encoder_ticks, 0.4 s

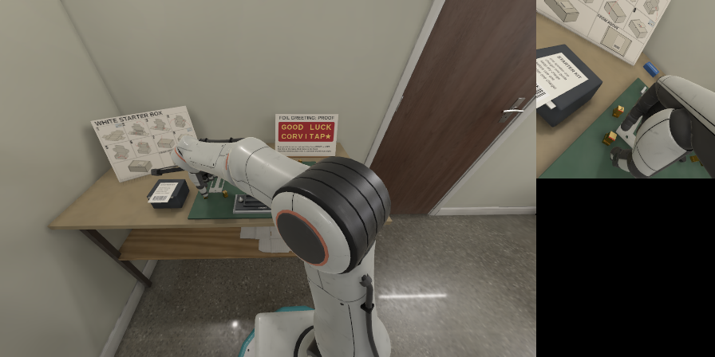R joints -41 14 97 -41 44 36, 588 394 74, 3 1 -100, 98 21 4, 18, tips 21 39 176, 21 94 178, 9 62 105, -14 57 94, -31 56 84. Torso joints 313. Base. Head -3 40. Camera 26 153 590, 77 -3 -64, -4 -100 0
1581,2205,3148,1581,2549,2456,18,21,39,176,21,94,178,9,62,105,-14,57,94,-31,56,84,313,0,0,2048,2019,2502

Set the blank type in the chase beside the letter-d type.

1576,2238,3143,1561,2528,2501,18,21,38,176,21,94,178,9,62,106,-14,57,94,-30,56,84,313,0,0,2048,2019,2502
